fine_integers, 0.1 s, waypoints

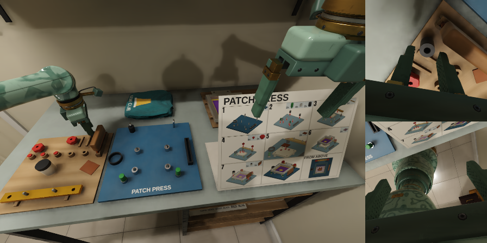R 374 -186 325, 0 -1 -100, 1 -100 1, 110. L 555 376 64, 0 1 -100, -86 -51 -1, 33. Base. Camera 175 2 490, 71 1 -71, 2 -100 0
37431,-18645,32490,31361,151,-12,11000,55546,37598,6353,-27221,15541,23,3260,0,0,0

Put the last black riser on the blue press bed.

37440,-18673,32474,31415,5,-16,11000,55315,37537,4232,-27314,15499,-61,3260,9,24,-5
